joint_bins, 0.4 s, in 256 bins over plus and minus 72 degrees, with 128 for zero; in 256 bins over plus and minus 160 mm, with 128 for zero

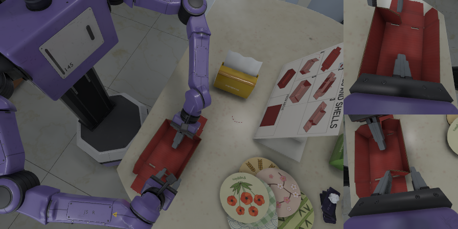R joints 61 40 116 75 79 85 -93, 581 -134 55, -2 64 -77, 100 3 0, 52. L joints 76 32 83 88 93 51 -60, 524 -13 21, 3 -64 -77, -100 -3 -1, 0. Torso joints 668. Base. Camera 641 -221 814, -23 35 -91, 82 57 1

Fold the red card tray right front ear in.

115 160 134 168 137 121 138 78 128 128 128 128 128 128 128 0 128 128 128 128
